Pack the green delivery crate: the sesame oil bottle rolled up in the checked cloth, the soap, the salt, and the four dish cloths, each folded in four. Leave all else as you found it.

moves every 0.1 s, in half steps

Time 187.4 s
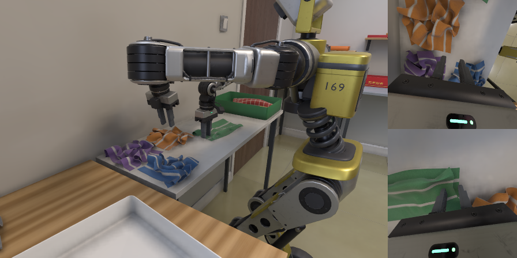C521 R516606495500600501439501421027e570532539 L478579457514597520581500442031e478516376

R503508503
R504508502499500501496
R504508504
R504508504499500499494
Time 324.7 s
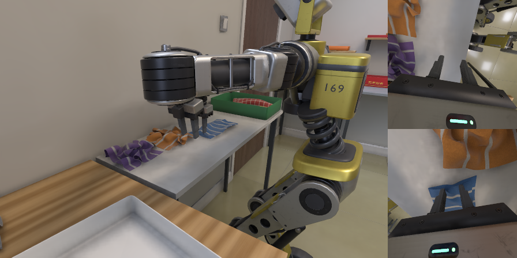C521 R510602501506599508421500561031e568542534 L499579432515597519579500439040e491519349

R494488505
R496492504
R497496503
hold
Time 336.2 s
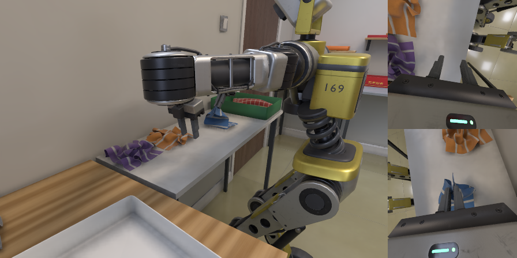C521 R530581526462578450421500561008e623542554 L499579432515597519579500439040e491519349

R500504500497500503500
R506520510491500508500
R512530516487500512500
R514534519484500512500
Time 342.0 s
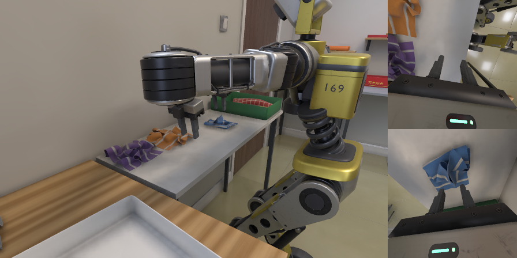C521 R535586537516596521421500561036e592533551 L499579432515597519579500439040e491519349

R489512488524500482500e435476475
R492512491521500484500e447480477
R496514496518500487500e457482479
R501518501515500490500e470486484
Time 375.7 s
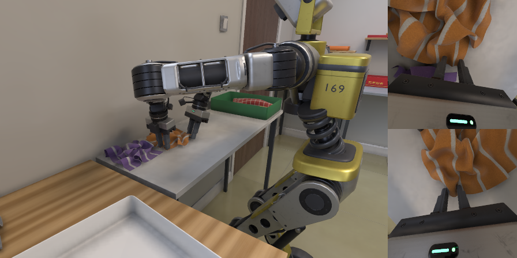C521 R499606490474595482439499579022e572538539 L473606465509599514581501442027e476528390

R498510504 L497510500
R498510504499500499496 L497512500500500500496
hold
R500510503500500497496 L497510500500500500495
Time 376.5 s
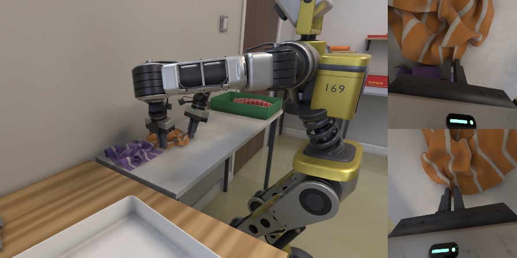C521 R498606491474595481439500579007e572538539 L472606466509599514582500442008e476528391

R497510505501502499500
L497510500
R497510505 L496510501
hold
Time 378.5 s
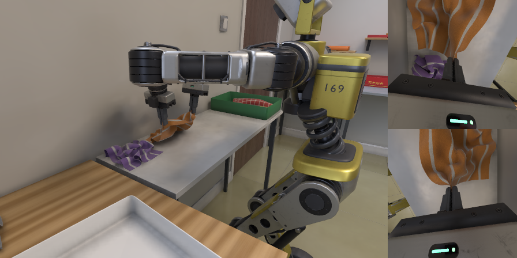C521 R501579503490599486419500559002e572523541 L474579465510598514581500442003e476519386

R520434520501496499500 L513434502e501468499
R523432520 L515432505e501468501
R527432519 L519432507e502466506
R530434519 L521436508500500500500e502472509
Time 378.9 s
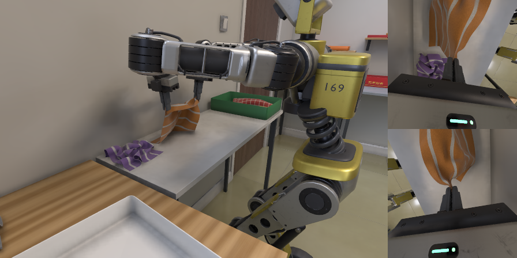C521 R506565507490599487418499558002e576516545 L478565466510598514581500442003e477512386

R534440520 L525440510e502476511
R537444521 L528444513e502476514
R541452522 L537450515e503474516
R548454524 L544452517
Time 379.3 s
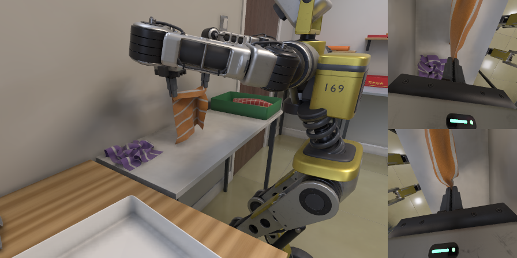C521 R515553512490599487418499558002e584511549 L485553469510598514581500442003e477506389

R557456525 L553456520
R561458523 L558460520
R564466524 L564466521
R567474524 L565474522
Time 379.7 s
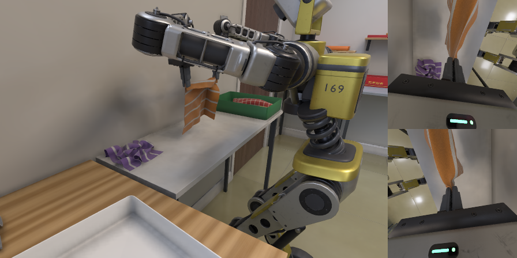C521 R526545516489599487419499558002e596508553 L495546472510598514581500442003e478501394

R567484524 L565484522
R568492522 L565492522
R571496523 L568496520
R574498523e576500507 L571496520
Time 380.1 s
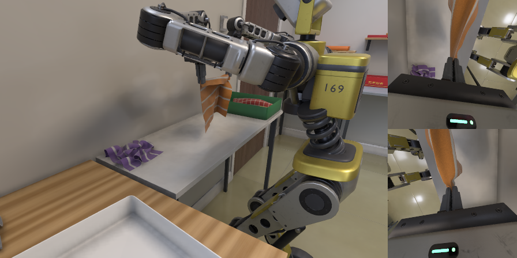C521 R543543522490599486419499558002e610509556 L512543478510599514581500442003e480498402

R574498523 L573498518
R571498520 L570500518
R566502517 L564502515
R561504515 L557502513e516482536
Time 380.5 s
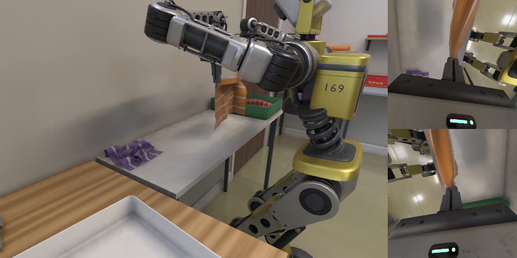C521 R558543525490599486418499558002e626510556 L526543481510598514581500442003e482495411

R554510513 L552508510
R546514510 L545516508
R535516506 L534518505
R524514506 L521514503
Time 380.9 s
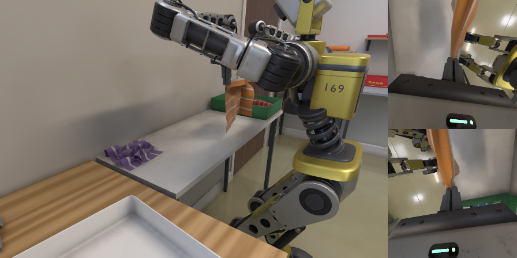C521 R566545527490599486418500558002e638513554 L535545483510598514581500442003e485493418

R513508502 L511508501
hold
hold
hold
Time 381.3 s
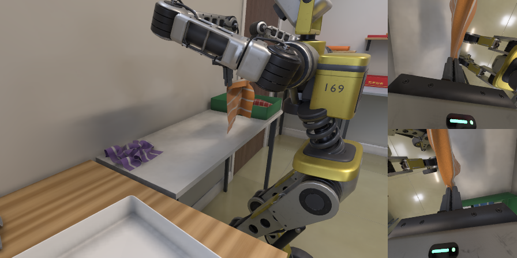C521 R568546527490599486418500558002e639514554 L536546483510598514581500442003e485493419

hold
hold
hold
hold
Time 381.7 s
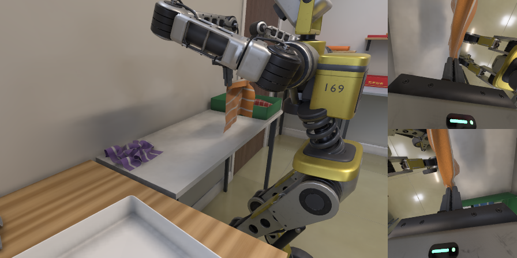C521 R568546527490599486418500558002e639514554 L536546483510598514581500442003e485493419

hold
hold
hold
hold
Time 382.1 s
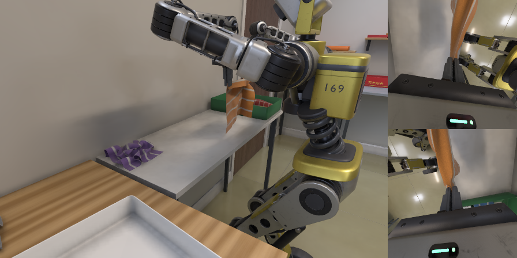C521 R568546527490599486418500558002e639514554 L536546483510598514581500442003e485493419

hold
hold
hold
hold
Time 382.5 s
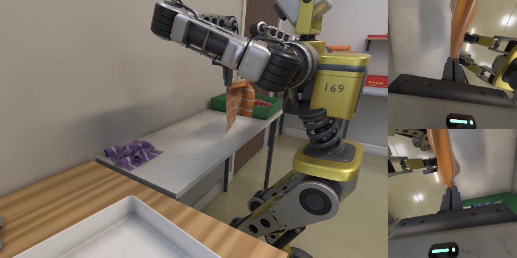C521 R568546527490599486418500558002e639514554 L536546483510598514581500442003e485493419

hold
hold
hold
hold
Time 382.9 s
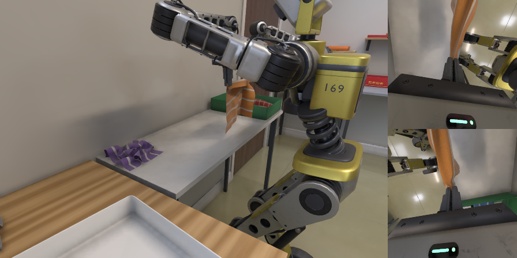C521 R568546527490599486418500558002e639514554 L536546483510598514581500442003e485493419

hold
hold
hold
hold
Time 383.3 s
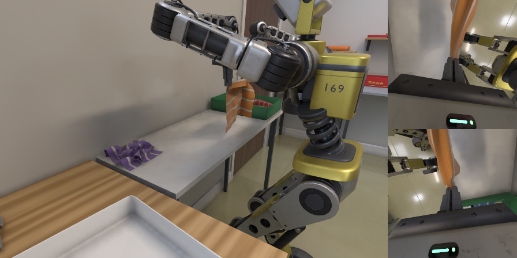C521 R568546527490599486418500558002e639514554 L536546483510598514581500442003e485493419

hold
hold
hold
hold
hold
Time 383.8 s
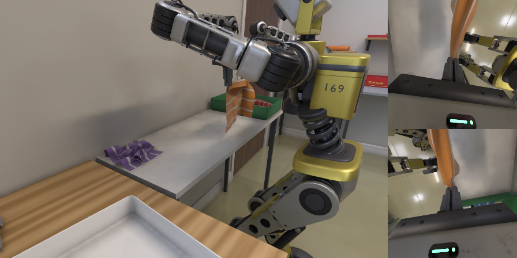C521 R568546527490599486418500558002e639514554 L536546483510598514581500442003e485493419

hold
hold
hold
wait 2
R500510503 L497512500
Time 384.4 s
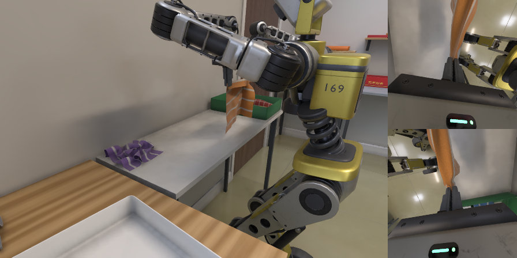C521 R568546527490599486418500558002e639514554 L536547483510598514581500442003e485493419

R500522503 L497524500
R497536505 L494534502
R492542509 L488540505
R484542515 L480542510
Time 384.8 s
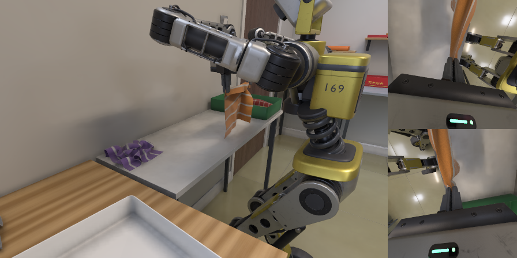C521 R566554529490599486419500558002e640516554 L534554484511598514581499442003e484496419

R476538518500500500500 L474540513
R473536521 L469536517
R472534522 L469534519
R470532524 L468534521
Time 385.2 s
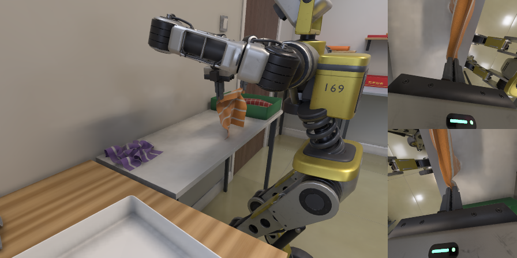C521 R561561532490598486418500558002e636518555 L529561487511598514581499442003e483501420

R470532524 L468534521
R470532524 L466532519
R469530525 L466530522500498503500
R469530525 L466532522
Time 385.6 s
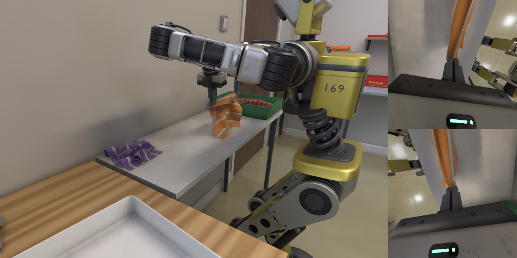C521 R554568538490598486418500558002e631520556 L522568493510598514582500443003e482506421

R469530525e473502506 L466532522
R469530525 L465530521
R469530525 L465530521
R469530525 L468530521
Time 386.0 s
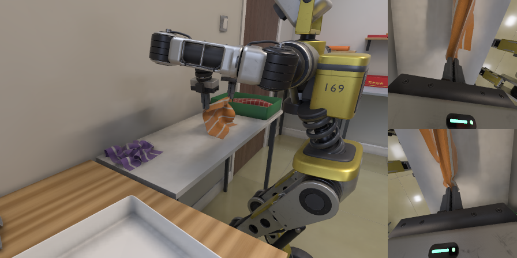C521 R547575542490598486418500558002e625521557 L515575497510598514582500443003e482510423

R469530525 L466530522e502512509
R469530525 L465530521
R469530525 L465530521
R467528526 L465530521
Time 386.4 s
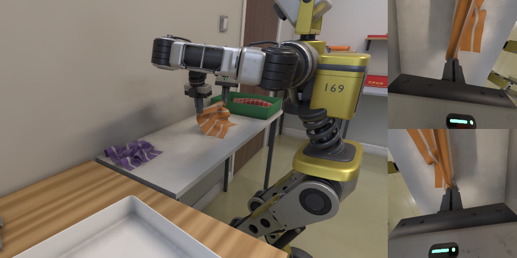C521 R540581547490598486418500558002e619524557 L508581502510598514582500443003e483514426

R466528525 L465530521
R469530525 L463530522
R469530525 L465530523
R469530525 L466530522
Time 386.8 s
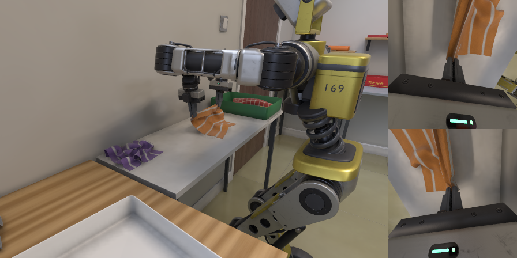C521 R533587552490598486418500558002e612526557 L501587507510598514582500443003e484518429

R469530525 L465532521
R469530525 L465530521
R469530525 L465530521
R469530525 L465530521
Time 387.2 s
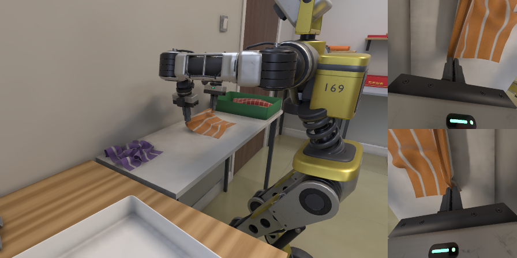C521 R527594557490598486418500558002e604529556 L495594512510598514582500443003e487523433

R469528525 L466530519
R475524520 L472524517
R484518515 L478518511
R492508509 L487508506
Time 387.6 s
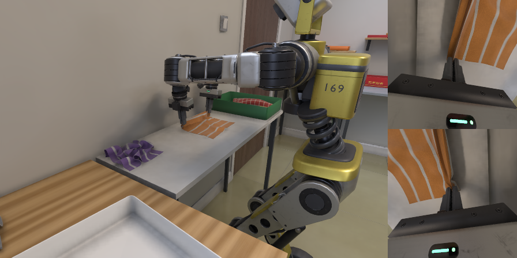C521 R522598560490598486418500558002e597532554 L490598515510598514582500443003e490527437

R497502505
hold
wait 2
R501492501 L499490499
R503486503500498500500 L503480500
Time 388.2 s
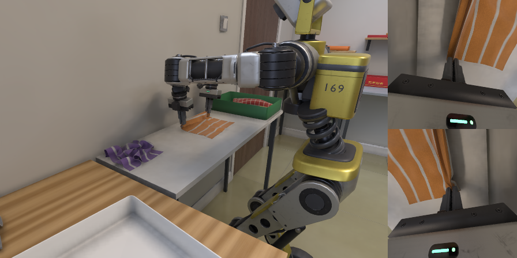C521 R522598560490598486418500558002e597532553 L490598515510598514582500443003e490527437

R506480500 L510474496499498499500
R510482496500498497500 L517474493
R519484491499498493500 L526476485495500497500
R528490486496498490500 L537482478492502494500
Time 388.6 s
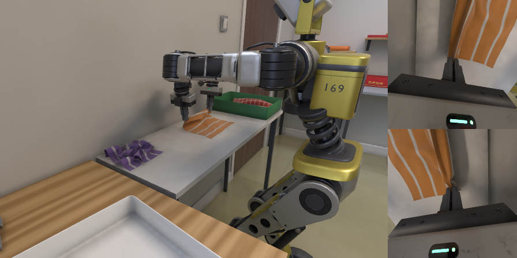C521 R524595560492599485418502557002e598530554 L494593514511599513582498443003e489524436

R531496483495498488500 L543492476491502492500
R529498482495498488500 L540498475491502492500
R529502482495498488500 L538506474491502492500
R529506482495498488500 L540510475492502491500
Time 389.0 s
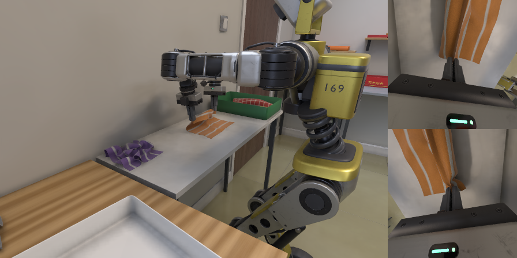C521 R529594556499598482417509556002e601530555 L501592509516598507581491442003e488524435

R528510483495498488500e504496502 L538516477492502491500
R528510483495498491500 L534518478493502493500
R526512485496498493500 L534522478493500493500
R525516486496498493500 L534524481495500494500
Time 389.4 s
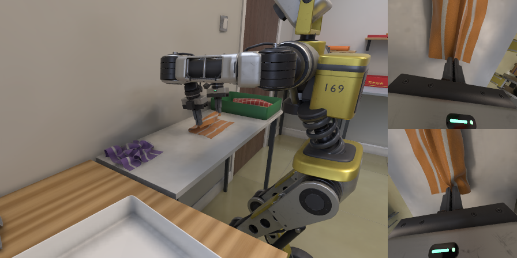C521 R536596552507597479418518554002e603530555 L510596504522597501580482442003e487526434

R520514490 L525522486496500496500
R515510492497500497500 L516516491
R507506496 L509508495
hold
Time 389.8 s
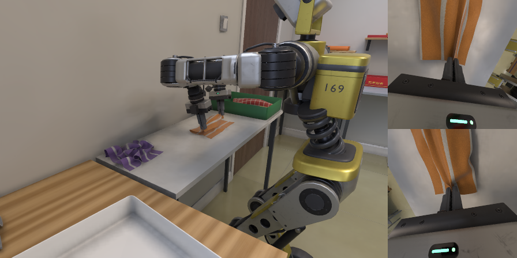C521 R539599550510597477418521553002e604531555 L514599502524597500579480443003e487528433

L499500499
hold
hold
R503504497501500499500 L501504499496502498500
R506506495502500496500 L503508497494502500500
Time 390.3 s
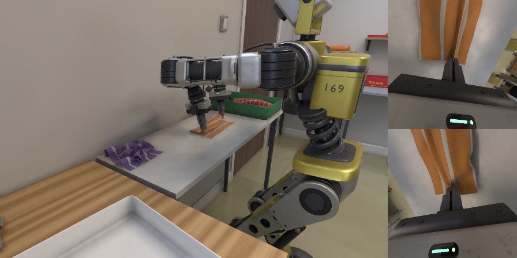C521 R540599550510597477418521553002e604531555 L514600501525597498579479442003e487528433

R507510493503500495500 L506510495494502500500
R506512495506500498500 L506512495494502502500
R503514497508500503500 L503514497498500507500
R500514500511500506500 L501512499503500513500e501490504
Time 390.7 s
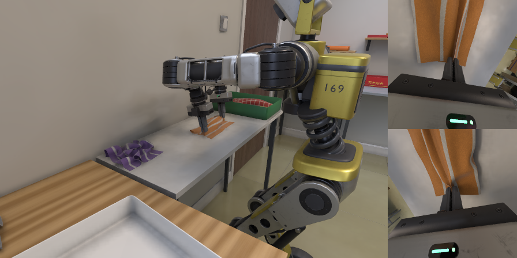C521 R541602549510598482418519554002e605531555 L515603501521598496579480442003e489529435

R497514503513502512500 L499510501507498517500e499482501
R496512504516502518500 L497510503511498522500
R496510504514502519500 L497508503510498520500
R496508504513502515500 L496504501510498518500
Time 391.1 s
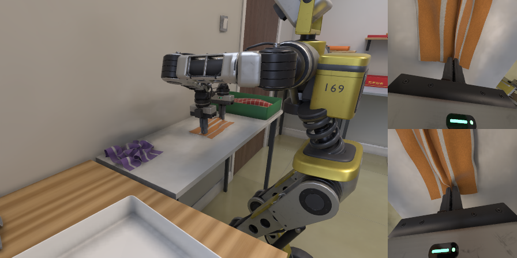C521 R540604550499600491418504557002e610531556 L515604501509600502582494443003e488525435

R499508501507500507500
hold
hold
hold
R501500504 L503502503
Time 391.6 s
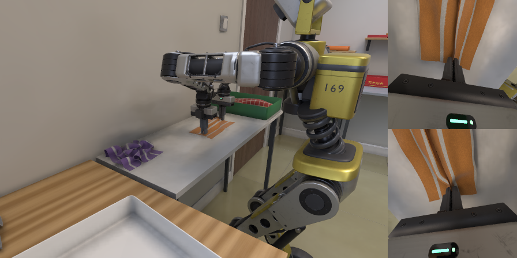C521 R539605550496600494418500557002e611531556 L515605501505600505582499443003e488525435

R504502507 L505504509
R505504506 L507506507
R504506504 L504506504
R501504501 L501506501
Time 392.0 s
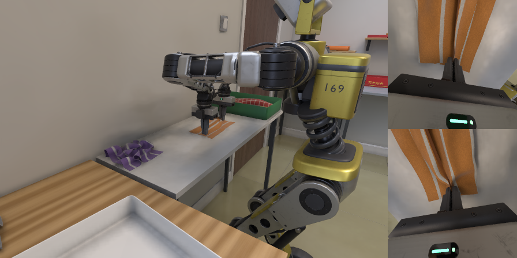C521 R540605551496600494418500557002e612532556 L516606502505600505582499443003e489525436

L500506500
R501502499500500500510 L501506499500500500506
R503504497500500500507 L503506497
R506502498500500500503 L504506496500500500506
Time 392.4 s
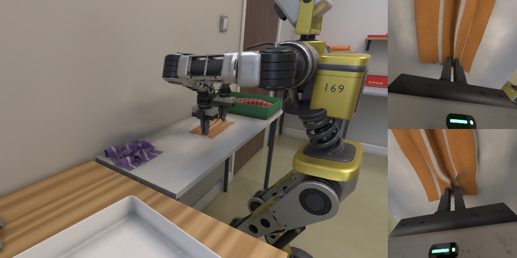C521 R540606550496600494418500557010e612532556 L516606502504600505582499443007e489526436

R506496498 L506506495
R506496495500500500506 L506506495500500500505
R506496495 L506506495
R504500496500500500506 L506506495500500500504
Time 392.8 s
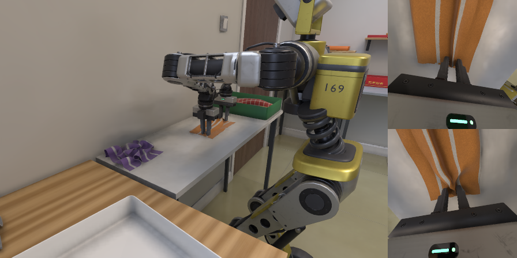C521 R542605550496600494418500557027e614531556 L517606502504600506582500443021e489525436

R504504496 L506506495
R506506495500500500507 L506506495499500499505
R507506496 L506506495
R506506498500500500506 L506504495499500499505
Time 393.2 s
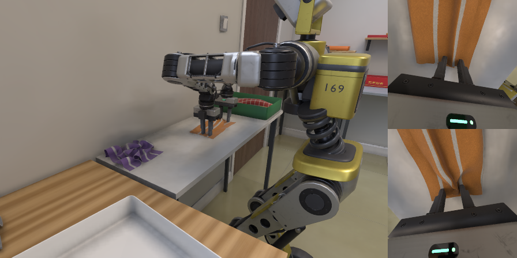C521 R543606549496600494418500557040e615532556 L518606501504600505582500443030e489525436

R507504496 L506504495
R506504495500500500506 L506506495500500500505
R507504493 L507506496
R507504496499500499506 L507504496499500499505
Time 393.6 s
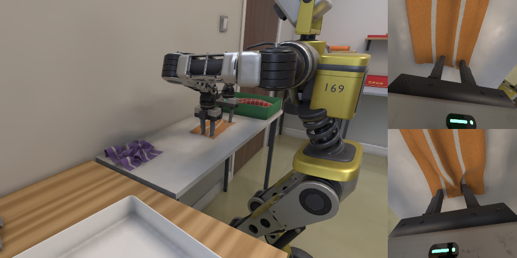C521 R544606548495600495418499557052e616532556 L519606500504600506582500443040e489525436

R507504496 L507504493
R507506496499500499506 L506506495500500500505
R509506495 L506504495
R507506496
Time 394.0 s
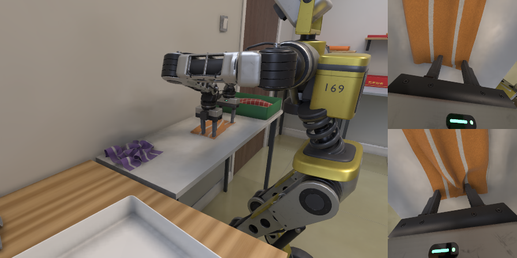C521 R545606547495600495418499557058e617532556 L520606499504600506582500443045e488525436

hold
hold
hold
R504502499 L503496497
R504496499 L503488497
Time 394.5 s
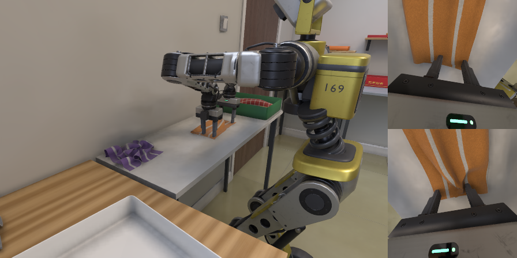C521 R546606547495600494418499557058e617532556 L520605499504600505582500443045e488525436

R501488499 L499474499501500499500
R500482500500500497497 L497464497
R500482500500500497497 L495460491503500497500
R500484500499500499497 L495460486
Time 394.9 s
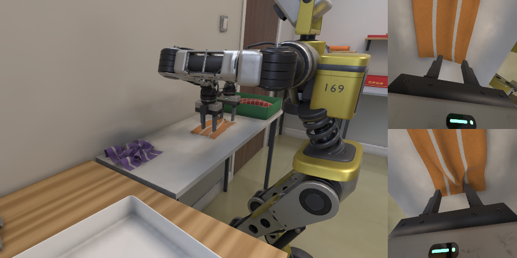C521 R546603547497600494418501557052e618530557 L519598498505600507582500443045e487521433

R499484501 L490458471503500497500
R498486504500500500496 L487458455504502496497
R497488505 L481456437506502495500
R495488507500500500496 L479456425506502495500
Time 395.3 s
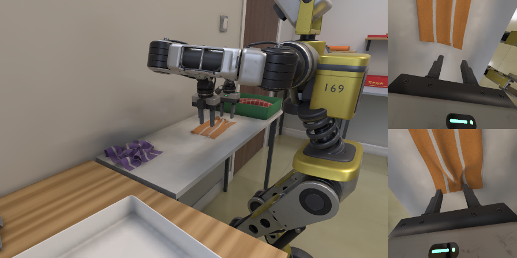C521 R546600548497600494418501557044e618529557 L516589487508599511582500442042e481516421

R495488507 L477460416506502495500
R495492507500500500496 L475466415504504496500
R495496507 L475476418504504496500
R495498507500500500497 L475482421e496490402
